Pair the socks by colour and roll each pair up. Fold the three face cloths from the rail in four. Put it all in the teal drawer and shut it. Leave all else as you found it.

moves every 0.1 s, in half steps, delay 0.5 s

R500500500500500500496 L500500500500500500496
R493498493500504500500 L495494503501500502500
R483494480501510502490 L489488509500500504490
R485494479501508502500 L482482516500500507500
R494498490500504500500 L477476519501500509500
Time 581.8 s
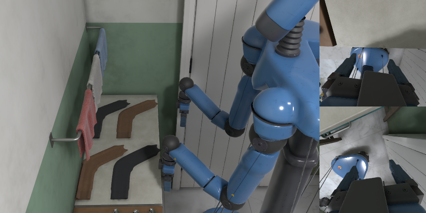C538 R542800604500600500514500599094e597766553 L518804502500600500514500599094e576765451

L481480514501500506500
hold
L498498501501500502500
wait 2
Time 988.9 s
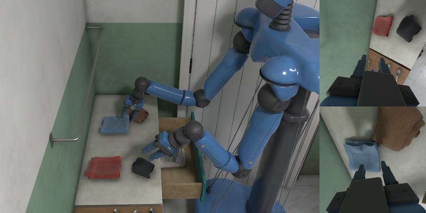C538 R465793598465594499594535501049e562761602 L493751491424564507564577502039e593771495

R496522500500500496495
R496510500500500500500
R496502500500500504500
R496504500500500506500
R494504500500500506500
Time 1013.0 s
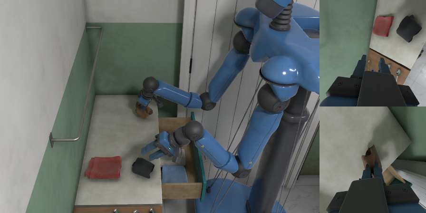C538 R489787616483591537551476582012e570765601 L493751492424564507564577502039e593771495

R581516492497504499500
R578520494497504497500
R569522493497504497500
R560526494497504497500
R549536497497506493500
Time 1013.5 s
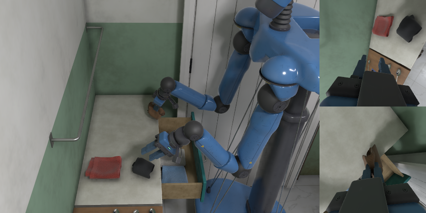C538 R507788614478591534552482583012e589770602 L493751492424564507564577502039e593771495

R540546498497506488500
R535560496496508484500
R533572497496508480500
R526574500496508480500
R522572500496510480500
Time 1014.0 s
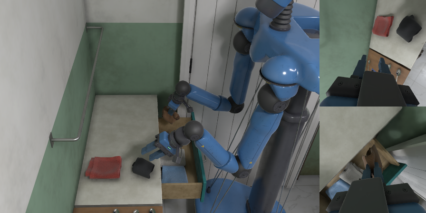C538 R526794612481593532555483582012e608772605 L493751492424564507564577502039e593771495

R518568501499510481500
R516562502500508485500
R513560505503506486500
R511558506503506486500
R509552505504506488500
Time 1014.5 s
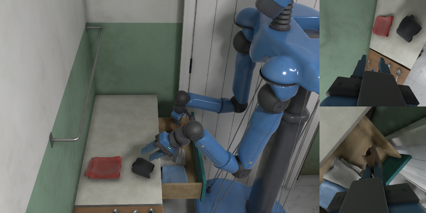C538 R535812612499595530557476578012e613772606 L493751492424564507564577502039e593771495

R504548505504504490500
R501546502506502493500
R498542496505500496500
R497538493505500496500
R495536493505500496500
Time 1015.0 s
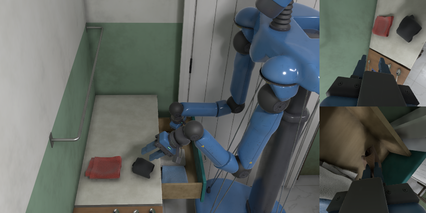C538 R539829613516594531558466573012e609772605 L493751492424564507564577502039e593771495

R495530493504500498500
R498524494504500498500
R498514496
hold
R503506501
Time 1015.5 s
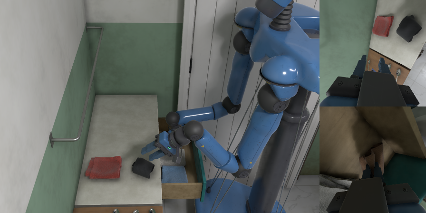C538 R539841612522591536557458571012e603772604 L493751491424564507564577502039e593771495

hold
R503504501
R501490502497496503500
R499472503496490506500
R497456503496486506500
R495446504497482508500
